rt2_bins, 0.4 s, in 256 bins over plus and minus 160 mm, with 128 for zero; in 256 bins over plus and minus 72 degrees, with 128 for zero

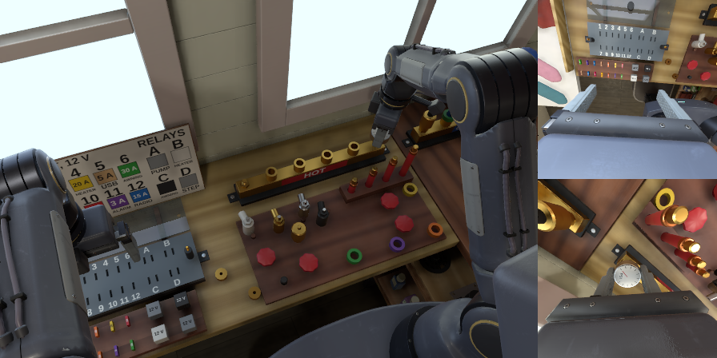R 534 -283 74, 1 0 -100, -72 69 0, 44. L 337 350 278, 0 0 -100, 0 -100 0, 110. Base. Camera 38 193 884, 49 -19 -85, -35 -94 1

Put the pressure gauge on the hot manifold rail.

0 127 128 128 128 128 115 123 128 128 128 128 128 128 0 128 128 128
